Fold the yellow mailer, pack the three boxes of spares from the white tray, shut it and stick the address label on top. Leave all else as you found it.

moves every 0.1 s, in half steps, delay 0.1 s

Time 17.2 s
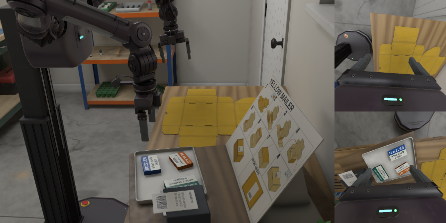C526 R480640491501600500516500599110e416533473 L507639654513599493598486487110e449554712

R489492475502506496500e479500493
R487492472502506496500
R487494472503506494500
R485496472505508495500e467514486
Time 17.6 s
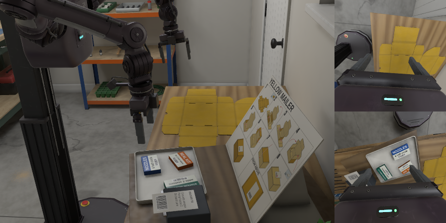C526 R478638485504600502520497598110e408534471 L507639654513599493598486487110e449554712

R483498474505508495500e467512488
R483500478505506493500e463516488
R482504482507506493500e463522488
R481508488511506493500e465526488
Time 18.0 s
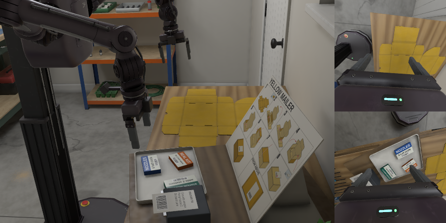C526 R475638480509599506524492597110e399539468 L507639654513599493598486487110e449554712

R482512496511504493500e463534486
R485514504513502493500e469540486
R490518515515500492500e473542489
R495522526515498492500e479548489
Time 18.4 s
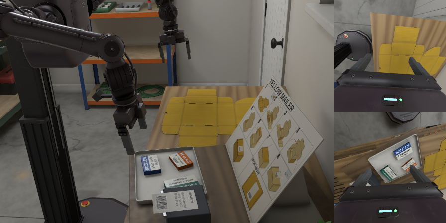C526 R472642480515598515526481595110e391547465 L507639654513599493598486487110e449554712

R499524538515494492500e483560488
R504522549517492490500e489566491
R511522560517488490500e493568489
R516520572517484490500e509572493
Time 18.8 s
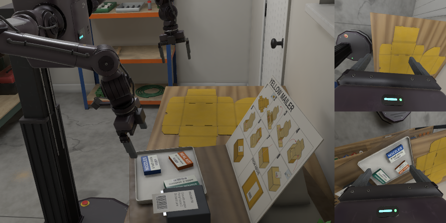C526 R474647489521594528520468593110e388559463 L507639654513599493598486487110e449554712

R520516583517482490500
R526510590516478488500e524568499
R527506598516474488500e536562502
R530498604514472488500e546556505
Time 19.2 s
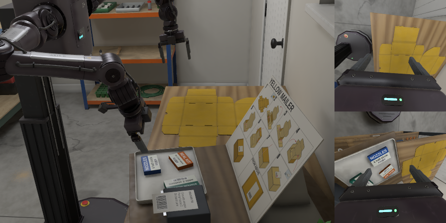C526 R479651507523587543502455590110e393573463 L507639654513599493598486487110e449554712

R528494606510470487500e553550508
R525490608508466485500e563540512
R521486607506462485500e571528515
R516482603502462486500e575518517
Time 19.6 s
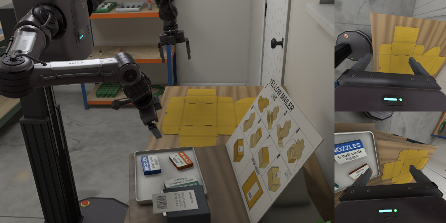C526 R486649530519582554476450583110e406582465 L507639654513599493598486487110e449554712

R513480596500462486500e576508519
R507480592496460483500e576496521
R502482583492460483500e576488525
R497482572490460485500e573480527
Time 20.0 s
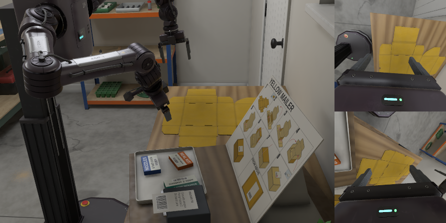C526 R489646551511581557446456572110e423581469 L507639654513599493598486487110e449554712

R497486560488462484500e569472528
R496488548484464484500e569464532
R495490538482464486500e562458534
R495492526482466486500e556452533
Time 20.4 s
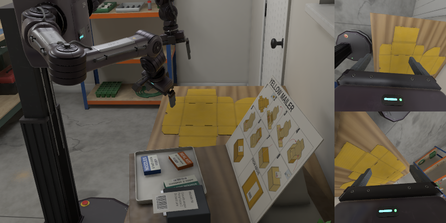C526 R489643564505586550423471557110e437573475 L507639654513599493598486487110e449554712

R496496516480470485500e549450532
R497496506478472485500e541448531
R500496496477472487500e536444535
R503496490477476487500e530446534
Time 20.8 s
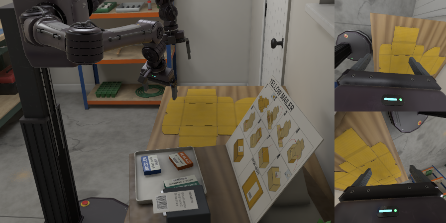C526 R489642567504593537409488540110e446562482 L507639654513599493598486487110e449555712

R506496485477480487500e526448535
R507496479477482489500e520452531
R509494477479484489500e517458530
R509494475481486492500e513458530
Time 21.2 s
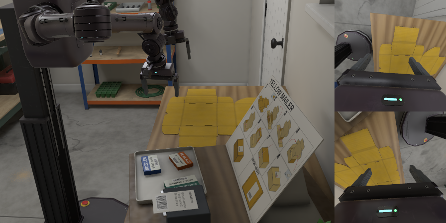C526 R491642564508597521404502527110e450551488 L507639654513599493598486487110e449554712

R507494475483488492500e509462527
R509492477485490492500e506468521
R507492479487492494500e506474519
R506494481489494495500e504478517
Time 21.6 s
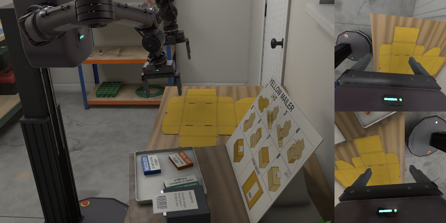C526 R493640559512599509402511517110e451543493 L507639654513599493598486487110e449554712

R504494484491494495500e503484512
R501496490494496497500e503490510
R501496494
hold
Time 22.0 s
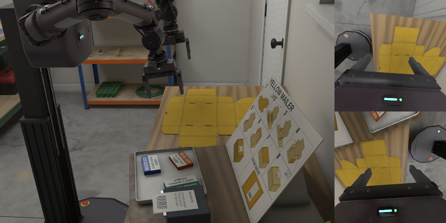C526 R494639556515599504402514513110e451540494 L507639654513599493598486487110e449554712

R496500498500500500500
hold
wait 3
R496498498
R495496495
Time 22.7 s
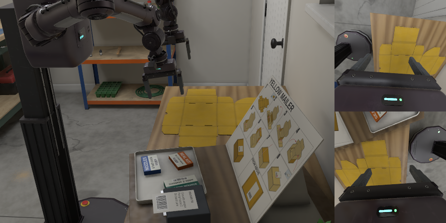C526 R494639556514599504402514513110e451540494 L507639654513599493598486487110e449554712

hold
hold
R498506498500500500460 L498504498500500500460
R502534498500500500460 L502532498500500500460
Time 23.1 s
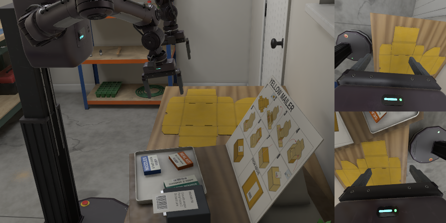C526 R494640555514599504402514513110e451540494 L507640654513599493598486487110e449554712

R506564499500500500460 L506562497502500500460
R510578497 L506576497
R508578497500500500460e524538517 L506576497500500500460
R502564498500500498460 L502562498500500500460e519528490
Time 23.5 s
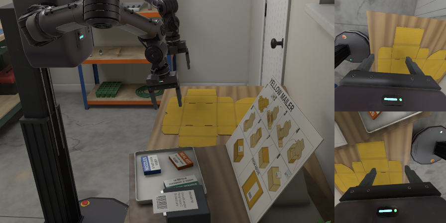C526 R496656555514599503402513513070e456549497 L509655654512599493598487487076e454558709

R498544500500500498460 L498544498500500498460e515522492
R496522498500500500460 L496522498500500498460
R498506498500500500460 L498504498500500500460
R498500498500500500460 L498498500500500500467
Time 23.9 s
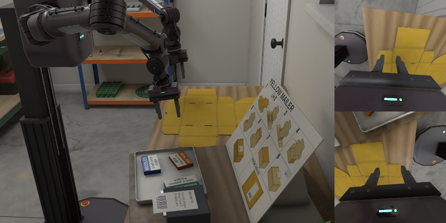C526 R496662555514599503402514513046e458552498 L509662654513599493598487487019e456561708

R498498498500500500460
R498498500500500498468
R498498500
hold
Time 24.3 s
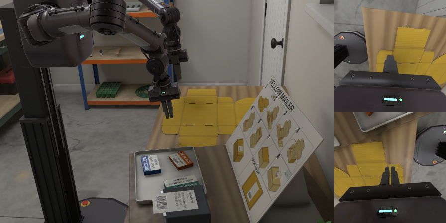C526 R497662555515599503402514513000e458552498 L509662654513599493598486487000e456561709

hold
hold
L498498498
L498498496
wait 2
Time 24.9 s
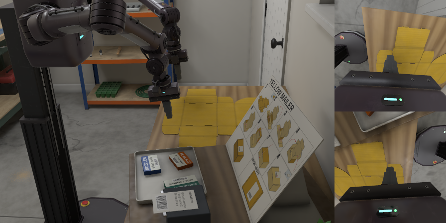C526 R497662555515599503402514513000e458552498 L510662653513599493598486487000e456561708

hold
R498524502499498506500 L496524500502502504500
R500552504499494512500e520546520 L498550500503504510500
R502562504499494512500e520562520 L500562500505504513500
R502562504499494512500 L500560500505506511500
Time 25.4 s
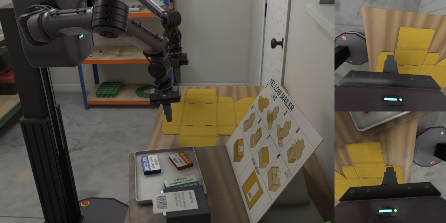C526 R497669556509600503401509510000e461560501 L509669654508600495599492485000e461564704

R500560504499494512500 L496558500505506511500
R497556506499494510500 L496556500505504509500e530538467
R498542504499496506500 L496542500503502504500e521536476
R498526502 L496526498
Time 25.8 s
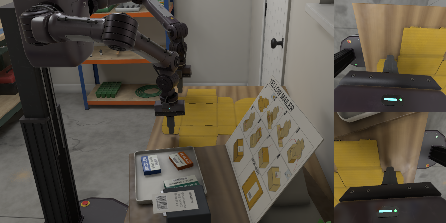C526 R497682557500600502400500506000e464568507 L510682654500600498598500481000e467570698

R498510500 L497510496
L496504498500500500500
hold
hold
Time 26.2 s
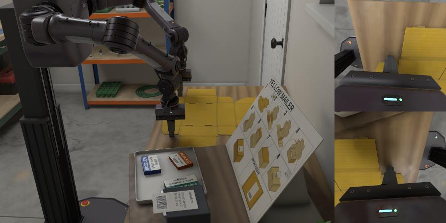C526 R497684558500600502400500505000e464569508 L510684654500600499598500481000e467571698

R497502510 L495502487
R498500518500500498500 L495500477498500498500
R500498520500502480500 L495496477494498479500
R498494514501506460500e492496483 L496492481491496461500
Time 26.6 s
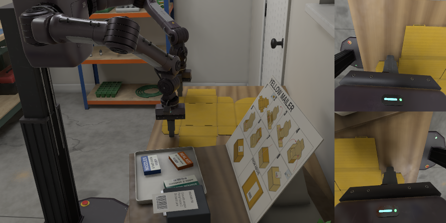C526 R498684559502600500400502506000e464569508 L509684653502600500598498482000e466571700

R500488516502508452500e494494481 L496486479488494452500
R500482518501508454500e493508487 L497480477487492454500
R501470524502506464500e494518485 L497468473490494465500
R501462528505502476500 L494462469491500477500
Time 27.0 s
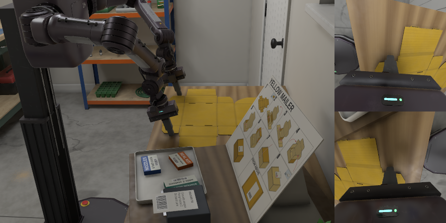C526 R497682559534594495407535511000e462570504 L509681653535594497593465488000e454571710

R500460534510496487500 L495460461489504489500
R501462542515494494500 L491464455486506498500
R502470555521492496500 L491470441479510504500
R505476557522490499500 L491478439477512503500
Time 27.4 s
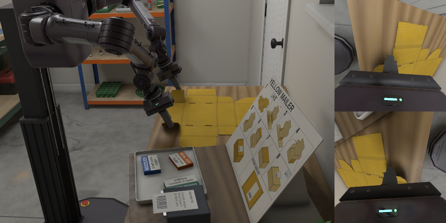C526 R498673565543590500410542511000e462568502 L508673647541591491590458489000e451570712

R505486559526488499500 L491484437473512503500e500496498
R505494563529486497500 L490492436471512503500
R503504559531486496500e490518483 L491504437469514502500
R503516557531486496500e493524491 L489518440471514503500
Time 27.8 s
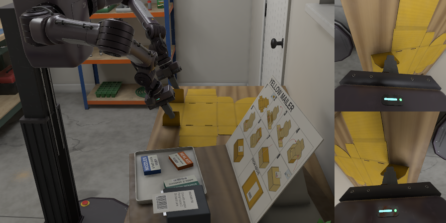C526 R500671578543588521410542511000e460570499 L507671633537588469590458489000e451571712

R504524553523490497500 L491524444478512501500
R504528549516494498500 L492528449484508502500
R503532539 L495532461
R497530524 L493528475
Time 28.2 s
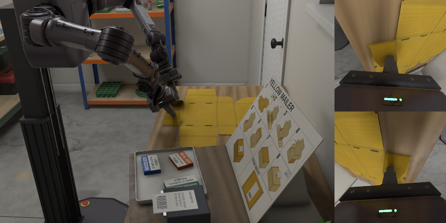C526 R501677589543583537410542512000e461577502 L505677622532582454590458489000e456575708

R482516512 L479516489
R465506504 L464506500
R453504502e498504498 L453504502
R453504502e498504498 L453504502
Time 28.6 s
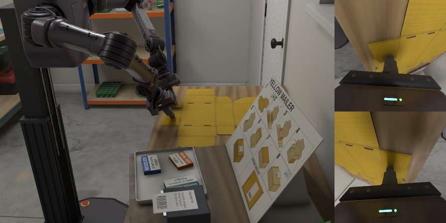C526 R497680592544582537410542512000e461579503 L501680620533582454590458489000e454577709

R457504503e498506500 L457504503
R460500499e498502498 L461498507502500500500e474506515
R471472476492504503500 L476472529510496501500
R484444446479508506500 L496444554520490500500
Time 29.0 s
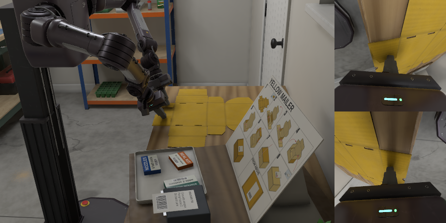C526 R489680592543583536410542512000e460578501 L492679622533583455590458489000e448576713

R493442423475510507500e494448481 L512440572526488501500
R501460407473512509500e494454481 L520458583528488503500
R522476404474512513500e494460483 L540476583527488507500
R539488406478510517500e493464487 L561490580527490513500
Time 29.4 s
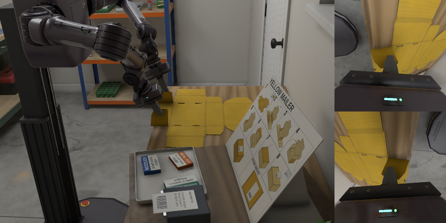C526 R488669576540590517408538511000e459568497 L496669638535590473592461489000e443570717

R558498420481506524500 L573498561524496519500
R568504436485502528500 L581502544521500523500e585486448
R572506450488498529500 L583504530519502526500
R571510460492496529500 L580508520515504528500
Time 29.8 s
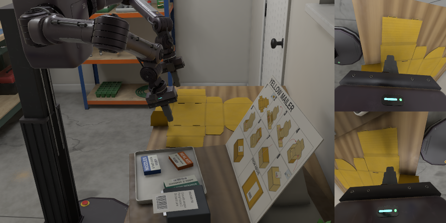C526 R502669560523597504403522510000e460564499 L513669650521597490596478486000e458568707

R574514469496494530500 L579510512511504527500
R580514473497494526500 L584514506509504523500
R583518478498496516500 L587518498506504515500
R583524484499500508500 L585522494503502506500
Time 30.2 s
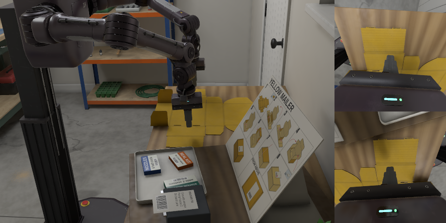C526 R519673553502600502400501505000e467568514 L532673652502600497598498481000e475570687

R570524486 L569522494502500502500
R549520492 L549520496
R525510495 L524510499
hold
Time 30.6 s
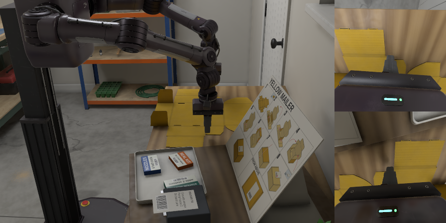C526 R533678551499600502400499506000e469575528 L546678651499600498598501480000e481575672

hold
R495498495500500498500 L496496500
R497498496
hold
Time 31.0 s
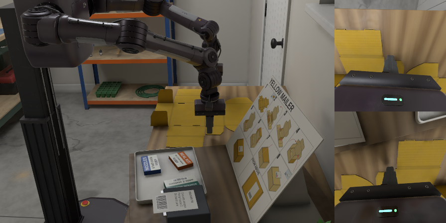C526 R534678551500600502400500506000e469575527 L546678651499600498598500481000e481575672

R498502500 L496502498
R500514504 L497514492
R501528508 L500528486
R501528506 L498528486
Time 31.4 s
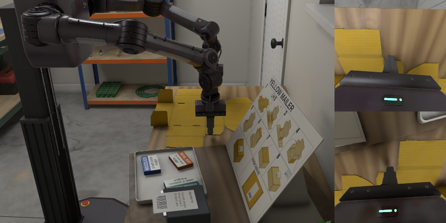C526 R535680552500600502400500506000e469578531 L547680650499600498598500481000e482578669

R499518506 L497518490
R497506510 L494506485
R494502515500500498500 L490502481500498496500
R493502511500502486500 L492500483498498486500
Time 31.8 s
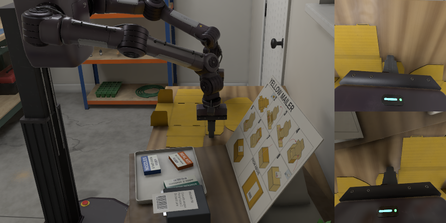C526 R536684554500600501400500506000e469581535 L547684648500600499598500481000e482580667

R492498513499502472500 L492498483493498473500
R494494513501502462500 L494494481492496465500
R496488516501506458500 L494488481491494459500
R496478520503508458500 L495480477489494460500
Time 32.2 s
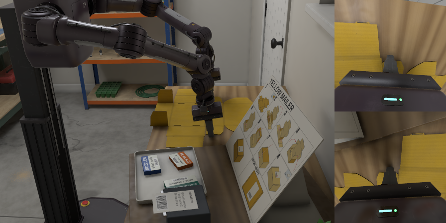C526 R535683553522597497403522508000e467576516 L547683648522598498596478485000e475578686

R497466526504504468500 L495466473490496469500
R498460530505498478500 L494460467490500479500
R500462536509496489500 L493460461489504491500
R500466546515494496500 L492466453486508498500
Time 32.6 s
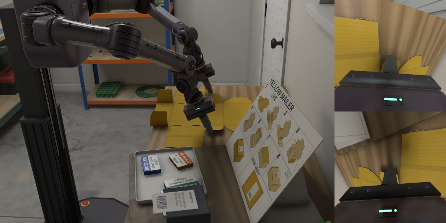C526 R535677555542591494410542511000e465573510 L546677646542591495590458490000e469576695

R501474559520490498500 L491474439481512504500
R503480559524488499500 L491480439477512503500
R505488561529486497500 L491488437473512503500
R503496561529486497500 L489496438471514503500
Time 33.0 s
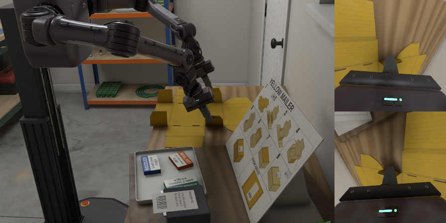C526 R537671567543590511410542511000e464573508 L545671634540590480590458489000e468576696

R501508559531486498500 L489508438469514502500
R505518557529488495500 L491518441471512503500
R504528553523490497500 L491528442479510504500
R502528549514494498500 L492530449486508502500
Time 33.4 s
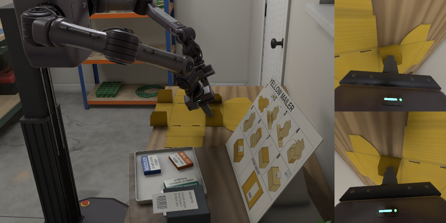C526 R538675580543584532410542511000e463580508 L543674622534584458590458489000e469581694

R502528532506498499500 L494528463
R500524520 L494522479
R497512508 L495510489
R495494495 L498494502502498500500
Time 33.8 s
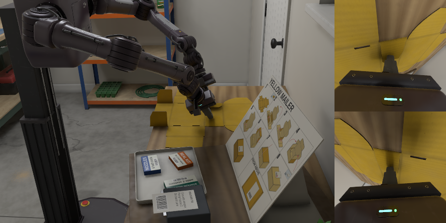C526 R539680586543582537410542511000e464585512 L542680615533582454590458489000e470585691

R493466475496502503500e503470488 L499466522506498501500e501474508
R494442451489506507500 L505440545512496503500
R491438439483508508500 L503438559517492506500
R487444442480508512539 L493444556517492510500
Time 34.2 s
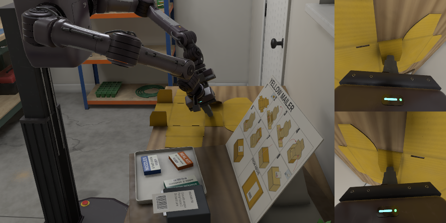C526 R538672580542585531409540511000e464576508 L543672622533585460591460489000e469577695

R480442463480508520500 L466440534506498519500
R471446492479508524540 L436444512495504526500
R458470527479508524540 L412468497489504525500
R452494551481506522540e526488586 L397492490487504521500
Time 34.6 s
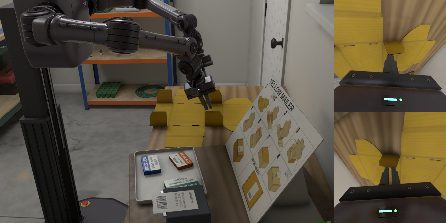C526 R533661575530594516405528512022e467568514 L534660628520590462596474489000e464572701

R457504555486504516540e520496583 L391502483488504517500e470500529
R469512543491502509540 L394504475488502513500
R481528522493502505540 L397504468491502511500
R491542507496502503528 L398508462491502511500
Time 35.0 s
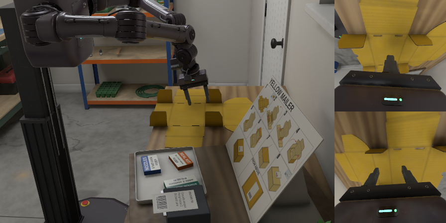C526 R526663586520598506403519512079e470568527 L511661625509588454598484489000e456573708

R496544503498500502500 L402510458491502511500
R493546505 L407514455492502513500
R493544509498500502500 L411518449492502513500
R493540505 L416522442492502513500e516514488
